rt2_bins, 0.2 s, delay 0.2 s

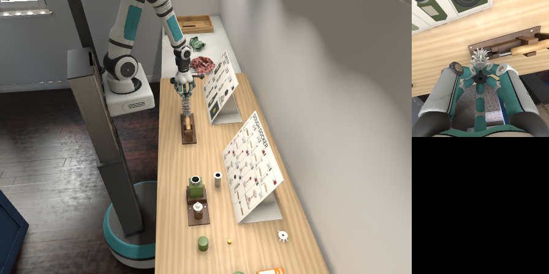R 370 127 180, 0 0 -100, -99 -13 0, 23, tips 0 -19 146, 19 -6 146, 11 16 146, -12 16 146, -19 -7 146. Base. Camera 41 -1176 1059, 24 70 -67, 94 -34 -2

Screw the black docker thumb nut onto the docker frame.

0 128 128 124 128 128 128 242 128 128 128 128 128 128 128 128 128 128 128 128 128 128 128 128 128 128
